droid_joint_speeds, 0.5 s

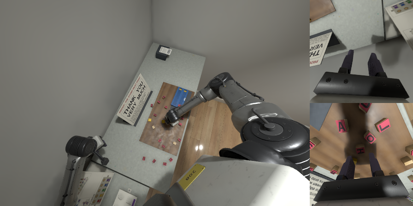R joints 37 45 -105 96 35 -51 -6, 274 -253 69, 0 0 -100, -100 10 0, 40. L joints 22 34 -43 115 41 -105 51, 400 189 298, 0 0 -100, 0 100 0, 40. Torso joints 722. Base. Head -40 69. Camera 203 -36 966, 28 -23 -93, -64 -77 0

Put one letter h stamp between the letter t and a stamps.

[-0.07, -0.11, 0.01, -0.25, 0.01, 0.13, -0.04, 0.58, 0.00, 0.00, 0.00, 0.00, 0.00, 0.00, 0.00, 0.57, 0.000, 0.000, 0.000, 0.000, 0.00, 0.00]
